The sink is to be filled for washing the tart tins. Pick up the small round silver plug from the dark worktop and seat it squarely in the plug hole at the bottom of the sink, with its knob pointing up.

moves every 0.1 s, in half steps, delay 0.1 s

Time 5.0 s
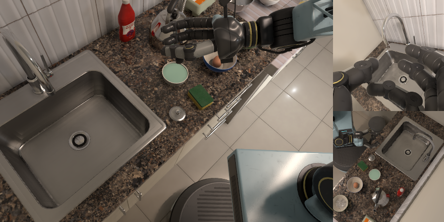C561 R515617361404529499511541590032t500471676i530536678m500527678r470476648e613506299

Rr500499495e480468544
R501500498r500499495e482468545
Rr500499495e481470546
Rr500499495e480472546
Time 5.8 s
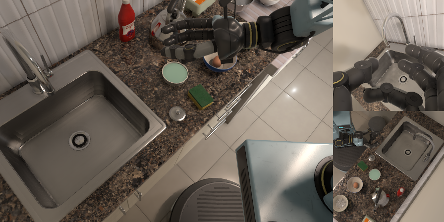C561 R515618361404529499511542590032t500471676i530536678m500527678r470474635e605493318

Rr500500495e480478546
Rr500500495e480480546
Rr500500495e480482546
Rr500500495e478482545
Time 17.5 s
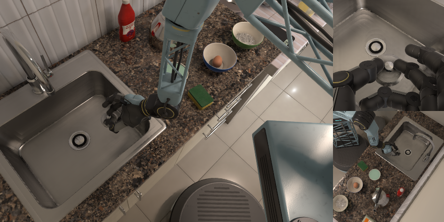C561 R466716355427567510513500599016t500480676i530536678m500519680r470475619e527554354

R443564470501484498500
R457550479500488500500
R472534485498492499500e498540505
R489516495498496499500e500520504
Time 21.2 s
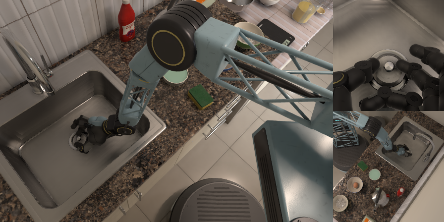C561 R433753348427568499499500600030t500471675i530545678m500524679r470475619e518595347

Rt500491501m500504500
Rt500491500m500505500
Rt500491500m500505500
Rt500493500m500504500
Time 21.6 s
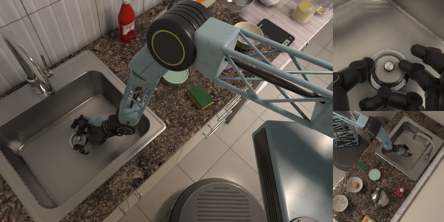C561 R433753348427568499499500600044t500461676i530546678m500529678r470475619e518595347

Rt500495500m500505500
R503496499m500505500
R504482500m500505500
R511462500m500505500
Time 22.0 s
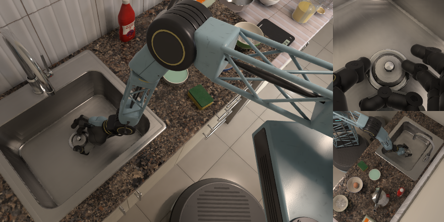C561 R434752348427568499499500600055t500456676i530546678m500534678r470475619e518595347

R523438502m500505500
R537424501m500505500
R550412500499500502500m500505500e515408520
R561410501498502504500e523406523
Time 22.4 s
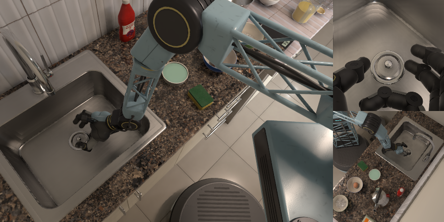C561 R439739348426568500499499600061t500456676i530546678m500540678r470475619e518583348

R565408501498502504500e523406517
R566410499500504504500e525410513
R566410499500508504500
R568412500499514506500
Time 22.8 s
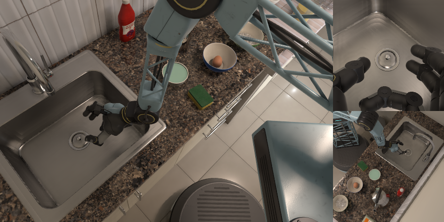C561 R455718348424565503503499600063t500456676i530546678m500542678r470475619e523558351

R564418498499516506500
R558428497499516506500
R544444500500514504500
R530462502500510504500e513470501
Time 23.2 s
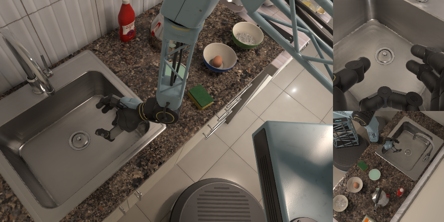C561 R467703348423562511514500599063t500456676i530546678m500542678r470475619e527545350

R515482500501506503500e507488503
R504494500
hold
hold
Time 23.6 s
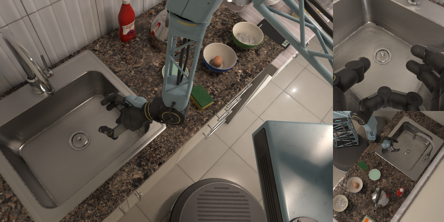C561 R468700348422562514517500599063t500456676i530546678m500542678r470475619e528543350

hold
hold
hold
hold
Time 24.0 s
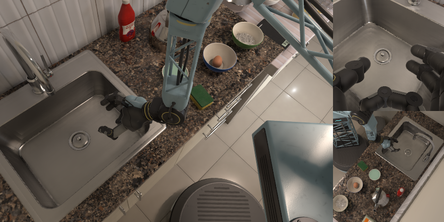C561 R468700348422562514517500599063t500456676i530546678m500542678r470475619e528543350

hold
hold
hold
hold
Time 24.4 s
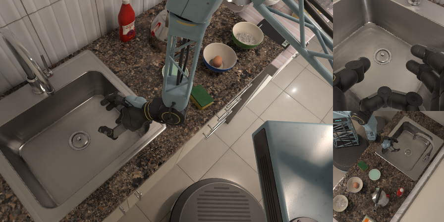C561 R468700348422562514517500599063t500456676i530546678m500542678r470475619e528543350

done
